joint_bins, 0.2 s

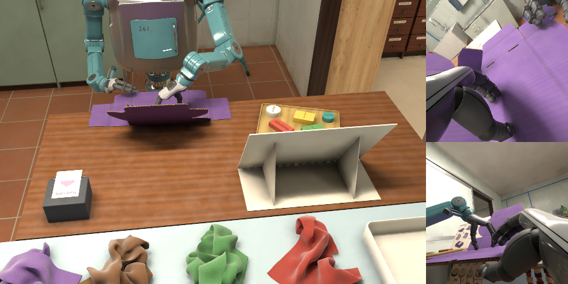R joints -20 10 -1 115 123 -40 -66, 371 -99 850, 35 91 -24, 75 -12 65, 48, tips 15 15 125, 21 78 125, 4 78 125. L joints 59 14 -41 82 63 -81 -35, 548 37 857, 1 0 -100, -23 97 0, 52, tips 15 -15 124, 21 -82 125, 4 -81 125. Torso joints 248. Base. Camera 1976 26 1866, -77 10 -63, 13 99 0

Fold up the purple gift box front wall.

142 129 126 119 125 131 133 127 128 128 128 128 128 128 128 128 128 128 128 128 128 128 128 128 139 128 128 128 128 128 128 128 128 128 128 128 128 128
